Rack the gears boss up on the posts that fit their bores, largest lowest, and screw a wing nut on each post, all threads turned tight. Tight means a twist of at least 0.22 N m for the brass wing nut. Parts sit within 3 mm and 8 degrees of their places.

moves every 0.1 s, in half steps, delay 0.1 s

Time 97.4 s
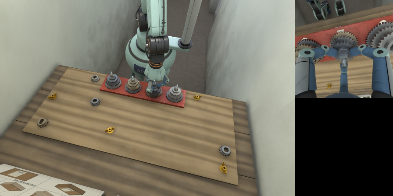C553 R512664390500600500557500418029t500475632i523511632m485509628e503529438

Rt500516490m514492492
R498506498t500512493i482492489m511494494
R498504498t500504498i493497497m504498498
Rt500499500i501500500m499500500
R498502498t500497500i502501500m497501500
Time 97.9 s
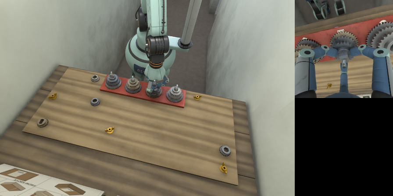C553 R512664390500600500557500418031t500474632i524511633m485509628e503529438

R498496498t500495500i504502500m495503501
R498478500t500493501i505504500m491505503
R496456500t500496500i504505500m492505503
R490434499i501503500m494503503
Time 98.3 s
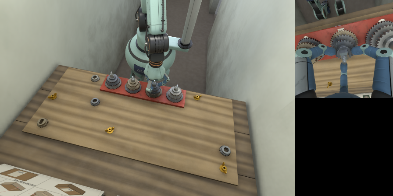C553 R511660389500600500557500418044t500468633i528515633m477513630e502527443

R478426496t500501500i499501500m496502502
R453444491
R425472484
R402490479
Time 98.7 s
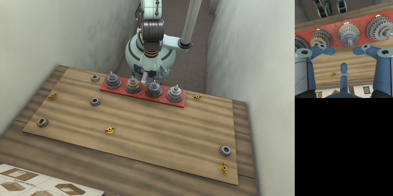C553 R498647387501600500557499418046t500469633i527516633m474515632e501525452

R388500476
R382514477
R382526475500498502500
R384536475
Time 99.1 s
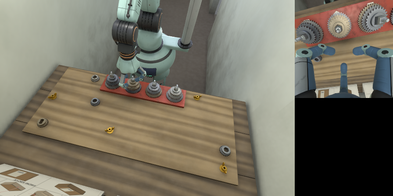C553 R473651382501600500558499419046t500469633i527516633m473515632e499527443

R384542475
R386544475
R388544476
R400546479500498504500
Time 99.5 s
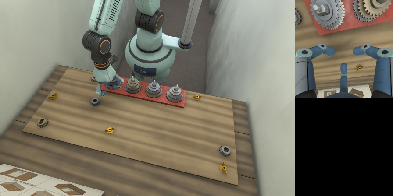C553 R449660377501600500558499419046t500469633i527516633m473515632e487534429

R413550482
R445550488
R475544493
R494526497
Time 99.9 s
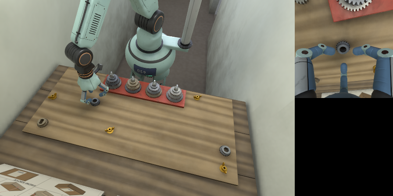C553 R439670375500600500559500419046t500469633i527516633m473515632e478541420

R500510500
hold
hold
R498516498
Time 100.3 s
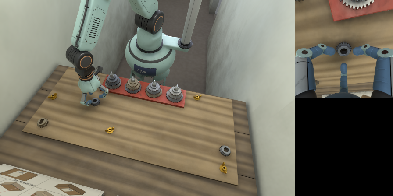C553 R439670375500600499559500419046t500469633i527516633m473515632e478542420

R496530496t500503500i496498500m504498500
R496534498
R498530500t500504500i496498500m504498500
R500520500t500506500i496497500m504498500
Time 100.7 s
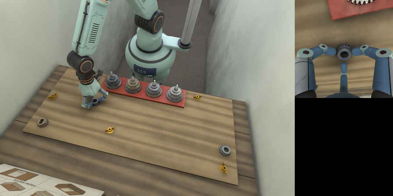C553 R438677375500600500559500419038t500473633i523514633m477513632e475545416

Ri496497500m504498500
Rt500500499i498499500m504498500
Rt500500499m500499500
Rt500506496i492495495m508495495
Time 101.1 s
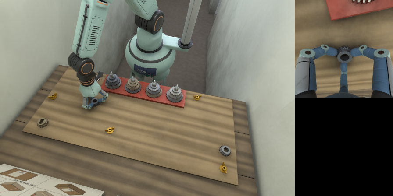C553 R438677375500600499559500419035t500473633i522513632m479512633e475545416

Rt500513493i484491490m515491490
Rt500517490i480488485m520489485
hold
R502496500i481488487m519490487
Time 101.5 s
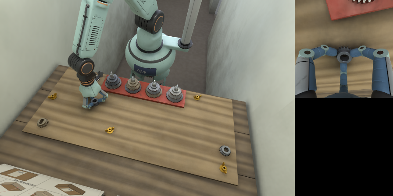C553 R438677375500600500559500419032t500474633i520512631m480511631e475545416

R506476501
R518454502
R552442506
R587440510
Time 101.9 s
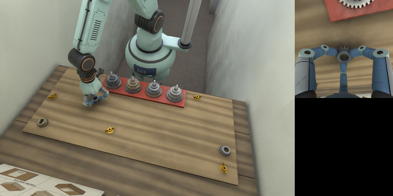C553 R444669375500600499559500419032t500474634i520512631m480510631e480540421

R611444512502500498500
R619450513
R621452513
R625452514
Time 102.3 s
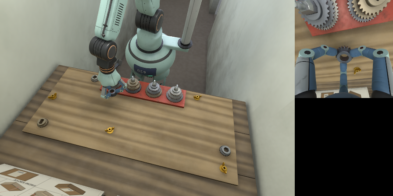C553 R468658377500600500559500419032t500474634i520512631m480510631e494531433

R627458514
R629464514500500498500t500517488i482488487
R629472514
R631476514
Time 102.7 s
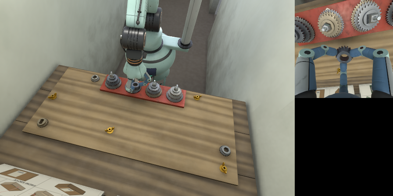C553 R496650380499600500559501419032t500474634i520512631m480511631e501527444

R631484512
R631492512
R629498512
R623504512
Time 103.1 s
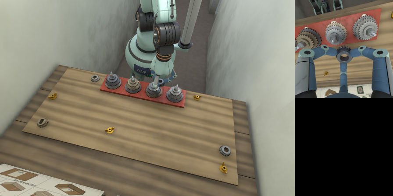C553 R528648383499600500559501419032t500474634i520512631m480511631e503527445

R593512510
R560518505i483487488
R530514501
hold
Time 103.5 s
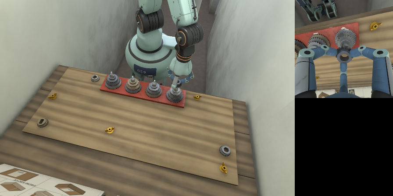C553 R539651384499600500559501419032t500474634i520512631m480511631e506528440

hold
hold
R500512502500500498500
R498524502
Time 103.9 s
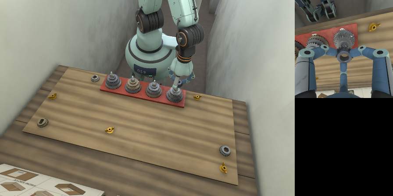C553 R539653385500600500559500419032t500474634i521512631m480511631e507528440

R498530500
R500530500
R500530500
R500526500
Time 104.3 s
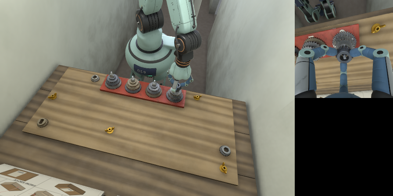C553 R539658385500600500559500419032t500474634i521511631m480511631e509530435

R500516500
hold
hold
Rt500509495i491493495m510495495
Rt500499500i499500500m501500500
